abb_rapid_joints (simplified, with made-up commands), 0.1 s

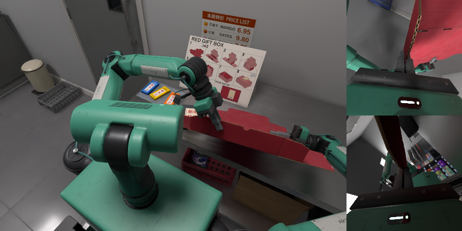R joints 93 49 -121 76 17 83 1, 604 -215 111, -26 96 6, -49 -8 -87, 2. L joints 102 28 -72 119 -67 71 17, 398 -47 277, -7 -55 -83, 97 15 -19, 2. Torso joints 608. Base. Camera -64 -189 828, 56 40 -73, 54 -84 -5
T_ROB_R: MoveAbsJ [92.7,48.5,-121.2,76.5,17.1,82.6,0.9], v10, fine, tool0;
T_ROB_R: g_MoveTo 2.2;
T_ROB_L: MoveAbsJ [102.0,28.1,-72.0,119.0,-67.5,71.2,17.5], v10, fine, tool0;
T_ROB_L: g_MoveTo 2.4;
Set_torso [608.1];
Set_base [0.0,0.0,0.0];

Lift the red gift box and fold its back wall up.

T_ROB_R: MoveAbsJ [92.8,50.4,-122.3,72.1,16.4,88.7,1.5], v300, fine, tool0;
T_ROB_R: g_MoveTo 0.0;
T_ROB_L: MoveAbsJ [103.0,21.2,-73.7,114.7,-69.9,69.6,19.6], v300, fine, tool0;
T_ROB_L: g_MoveTo 0.3;
Set_base [0.1,0.1,0.0];
